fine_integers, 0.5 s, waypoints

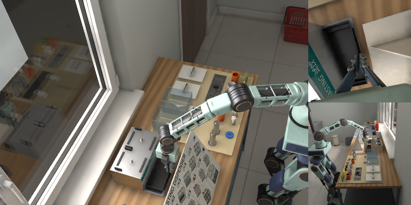R 582 348 43, -1 0 -100, -100 -1 1, 3. Base. Camera 202 1181 1583, 30 -59 -75, -93 -36 -8
58159,34831,4344,22313,-22063,-59,275,0,0,0

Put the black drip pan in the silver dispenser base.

58065,34825,4249,22248,-22005,19,1473,-6,0,1
